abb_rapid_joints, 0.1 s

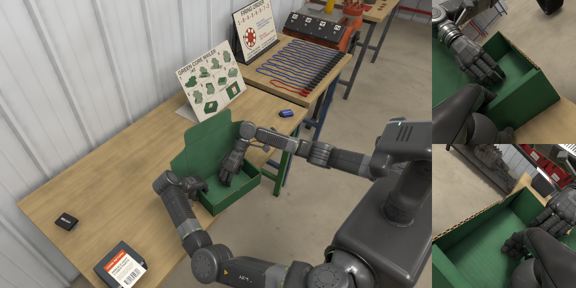R joints 62 13 -44 61 77 -86 -67, 553 -44 817, 2 1 -100, -15 99 1, 62, tips 14 8 124, 21 85 125, 4 86 125, -12 86 122, -28 88 110. L joints 63 18 -37 53 82 -89 -78, 581 125 824, 3 -11 -99, 11 99 -10, 10, tips 15 -36 122, 21 -60 124, 4 -61 124, -12 -61 121, -27 -62 109. Torso joints 249. Base. Camera 58 548 1796, 50 -50 -71, -71 -71 0
T_ROB_R: MoveAbsJ [61.9,12.9,-43.8,61.0,77.3,-86.1,-66.9], vmax, fine, tool0;
T_ROB_R: g_MoveTo 61.9;
T_ROB_R: Set_thumb [14.3,8.5,124.3];
T_ROB_R: Set_index [21.0,85.1,125.5];
T_ROB_R: Set_middle [3.9,85.7,125.3];
T_ROB_R: Set_ring [-12.3,86.0,121.8];
T_ROB_R: Set_little [-27.5,88.0,109.6];
T_ROB_L: MoveAbsJ [62.7,18.3,-36.7,52.8,82.2,-88.9,-78.2], vmax, fine, tool0;
T_ROB_L: g_MoveTo 10.1;
T_ROB_L: Set_thumb [15.4,-35.8,122.4];
T_ROB_L: Set_index [20.6,-60.5,124.3];
T_ROB_L: Set_middle [4.3,-61.3,123.5];
T_ROB_L: Set_ring [-12.1,-61.5,120.6];
T_ROB_L: Set_little [-27.2,-61.9,109.0];
Set_torso [248.6];
Set_base [0.0,0.0,0.0];

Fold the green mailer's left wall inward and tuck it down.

T_ROB_R: MoveAbsJ [60.9,12.8,-44.0,60.0,77.0,-85.2,-68.0], vmax, fine, tool0;
T_ROB_R: g_MoveTo 46.5;
T_ROB_R: Set_thumb [17.3,13.5,124.3];
T_ROB_R: Set_index [20.9,82.6,125.9];
T_ROB_R: Set_middle [4.0,87.3,125.7];
T_ROB_R: Set_ring [-12.2,86.2,121.8];
T_ROB_L: MoveAbsJ [63.4,18.0,-38.4,53.9,79.7,-88.7,-75.9], vmax, fine, tool0;
T_ROB_L: g_MoveTo 0.0;
T_ROB_L: Set_thumb [16.4,-56.8,114.4];
T_ROB_L: Set_index [20.6,-45.5,119.4];
T_ROB_L: Set_middle [4.3,-54.3,121.5];
T_ROB_L: Set_ring [-12.1,-57.5,119.6];
T_ROB_L: Set_little [-27.2,-61.7,109.0];
Set_torso [247.8];
Set_base [-0.1,0.1,0.0];
